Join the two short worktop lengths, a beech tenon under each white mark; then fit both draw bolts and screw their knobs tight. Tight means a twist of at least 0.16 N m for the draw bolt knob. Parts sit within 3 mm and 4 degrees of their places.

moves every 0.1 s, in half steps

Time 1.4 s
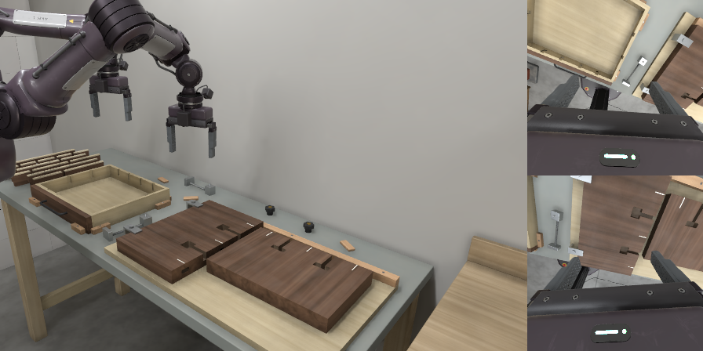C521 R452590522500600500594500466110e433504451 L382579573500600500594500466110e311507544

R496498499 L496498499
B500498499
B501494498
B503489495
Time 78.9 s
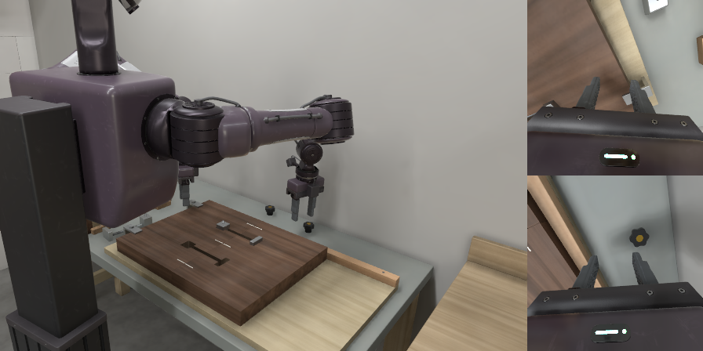C521 R533645539497600502582501557052e535552467 L441639550500600500468500595046e379527558

R534520550503556499500 L419518508500580500500e419540513
R529518542503548499500 L419520508500578500500e415542507
R522514530503538499500 L419522508500580500500e414548500
R514506514503520499500 L420520507500580500500e412556493
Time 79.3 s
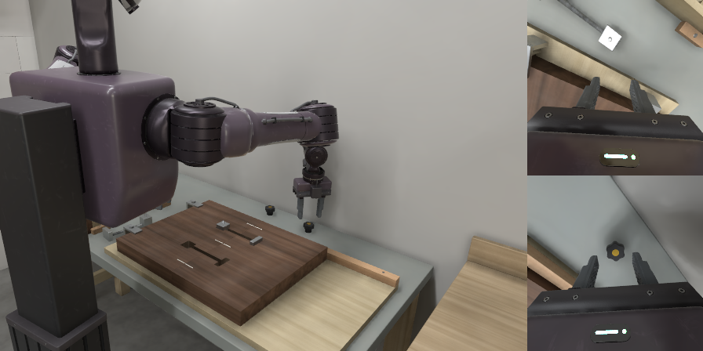C521 R540650549499600505598500521052e529556476 L421645552500600500535500594046e359536559

R502500501502506501500 L422518505500578500500e415546485
L433516505502566501500e436536483
L451514504502550501500e458522485
L476506501499528502500e479510494
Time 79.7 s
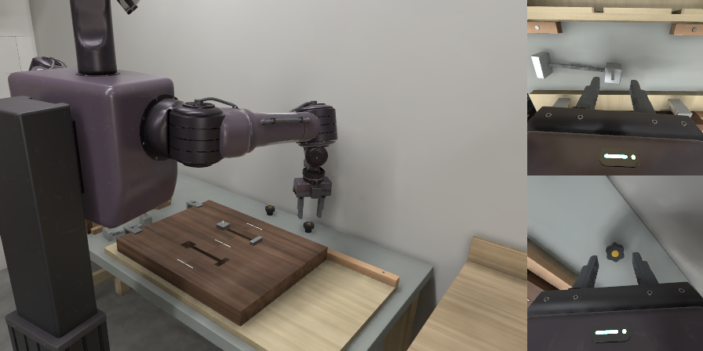C521 R540650549499600505598500520052e529557476 L408648554500600500571500570046e343544555

L493500501e500502500
R501500498
hold
hold
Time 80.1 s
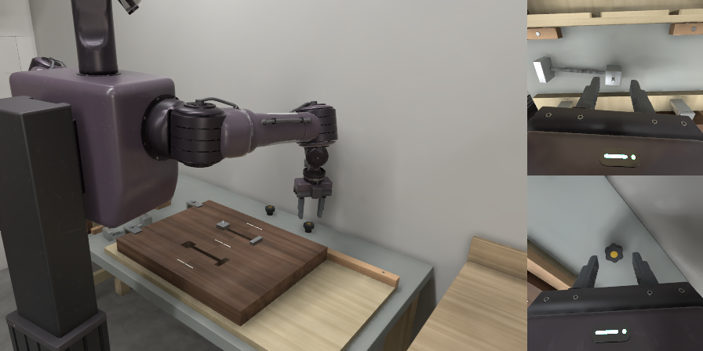C521 R541650550499600505598500520052e529557476 L408648554500600500572501569046e342545555

hold
R500498496
R501498496
hold
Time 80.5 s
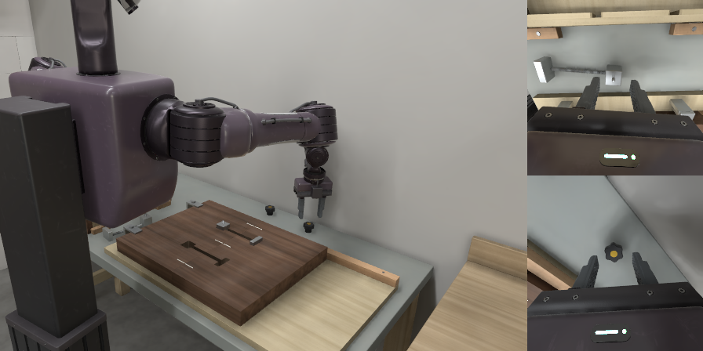C521 R541650549499600505598500520052e529557476 L408648554500600500572501569046e342545555

hold
hold
L500512494501498498500
L499526491
L497528492
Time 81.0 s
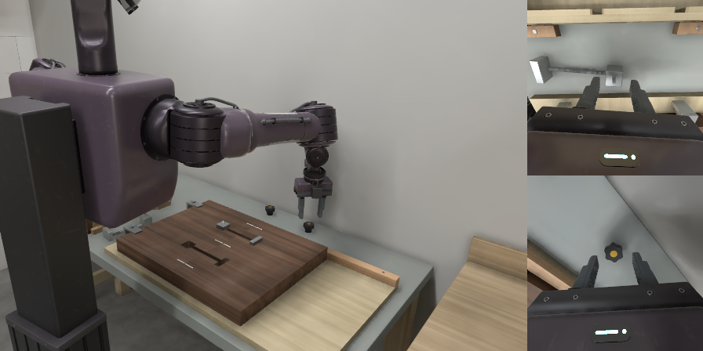C521 R541650549499600505598500520052e529557476 L408651553500600500571500570046e343546555

L500524496
L499522497
L501520498
L501512498
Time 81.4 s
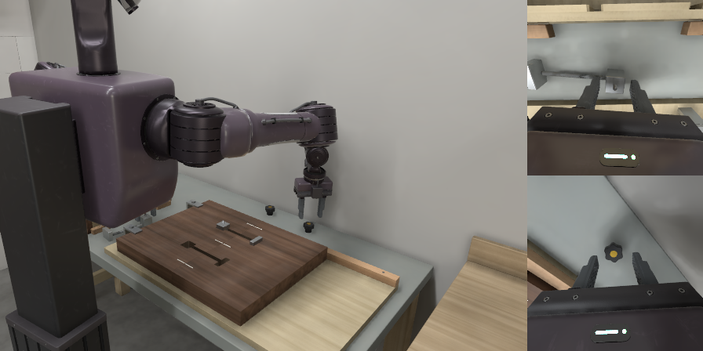C521 R541650549499600505598500520052e529557476 L408656553500600500571500570046e344548556

hold
hold
L499498497500498500473
hold
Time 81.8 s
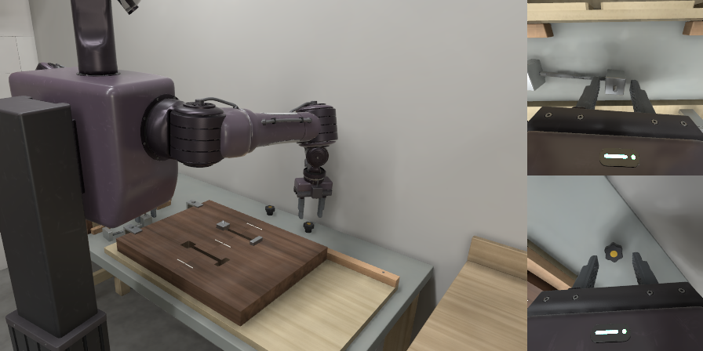C521 R541650549499600505598500520052e529557476 L408657553500600500571500570046e345549556

hold
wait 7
L501498498
hold
hold
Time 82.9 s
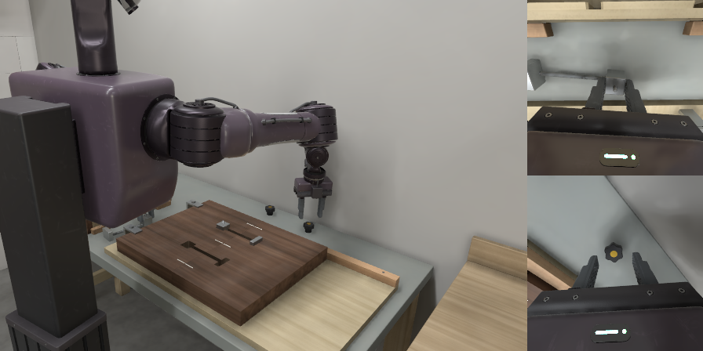C521 R541650549499600505598500520052e529557476 L408657553500600500571500570029e345549556

L502468494500498500500
L506436490500494500500
L508412486502492501500
L509404482500488500500
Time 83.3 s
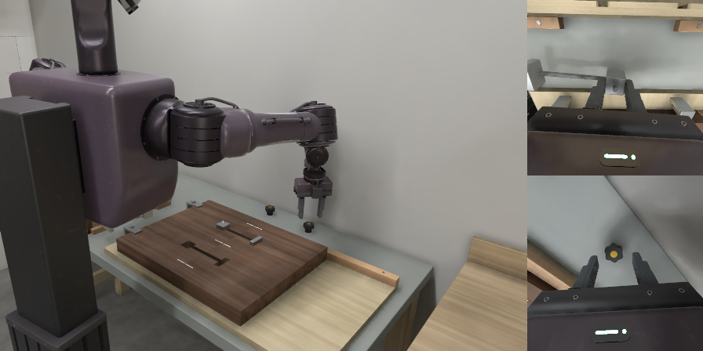C521 R541650549499600505598500520052e529557476 L409645552501600500568499573029e342544555

L521418470499474502500e514464503
L535442456499462502500e544470513
L546468445500452500500e562482518
L549490438500446500500
